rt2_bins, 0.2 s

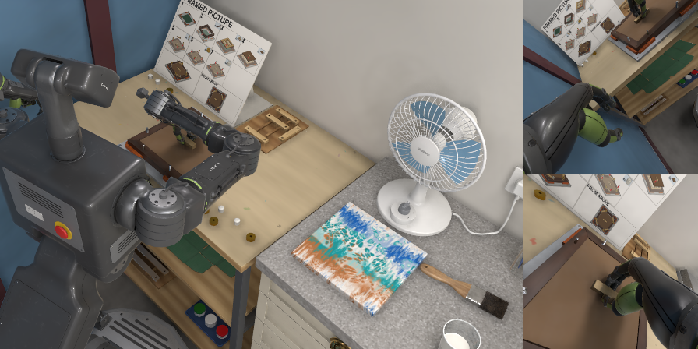R 505 70 54, 2 0 -100, 98 -21 2, 13, tips 15 34 124, 23 62 125, 6 62 125, -10 43 56, -22 42 51. L 251 439 117, 0 -1 -100, -94 34 0, 41, tips 15 -19 125, 23 -74 125, 6 -75 126, -10 -40 66, -21 -39 59. Base. Camera -531 -720 1191, 64 32 -70, 52 -85 8

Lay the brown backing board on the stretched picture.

0 127 128 128 128 128 128 215 128 118 130 128 134 130 128 134 130 128 127 128 128 128 128 128 128 128 128 128 128 147 128 128 128 128 128 128 128 128 128 128 128 128 128 128 128 128 128 128
